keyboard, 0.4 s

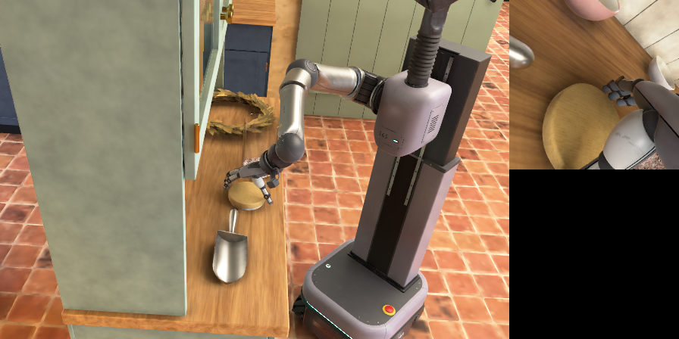R 36 797 1018, 1 100 0, -90 0 44, 81, tips 13 -26 94, 18 104 95, 3 105 96, -11 105 92. Camera 815, 4 57 82, 100 -7 0

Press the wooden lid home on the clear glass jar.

> d2
